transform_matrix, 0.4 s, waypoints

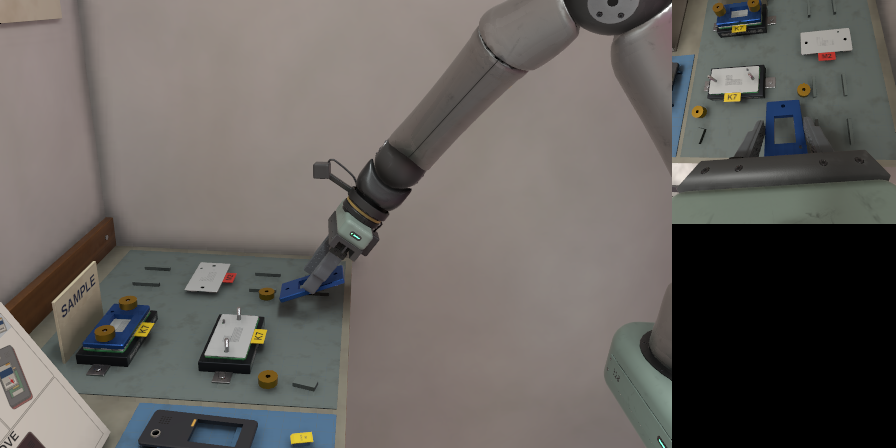R 577 -141 928, 56 8 -83, 6 -100 -6, 55. Base. Camera 523 627 1337, 2 -92 -38, -100 -4 4
matrix: 0.828 0.064 0.557 0.577 0.020 -0.996 0.085 -0.141 0.561 -0.059 -0.826 0.928; gripper: 0.055
base: 0.000 0.000 0.000

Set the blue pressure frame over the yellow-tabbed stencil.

matrix: 0.695 0.511 0.507 0.584 0.382 -0.859 0.342 -0.116 0.610 -0.045 -0.791 0.931; gripper: 0.045
